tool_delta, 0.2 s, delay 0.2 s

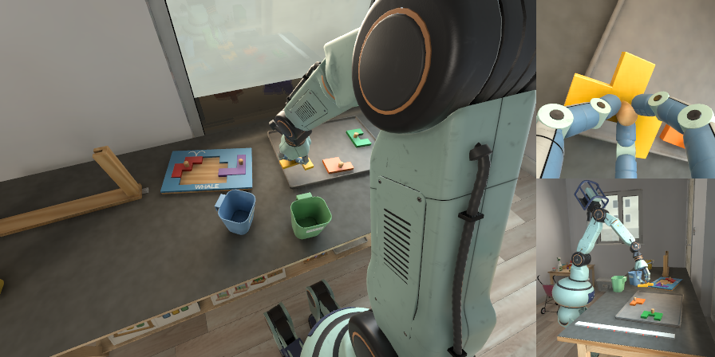R 91 538 520, 10 91 39, 96 -20 22, 13, tips 0 -14 147, 13 8 146, -13 8 146. Base. Camera 636, 0 79 62, 100 0 0

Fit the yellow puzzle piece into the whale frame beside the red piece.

R539403488519507457487t500512494i488494494m514492493
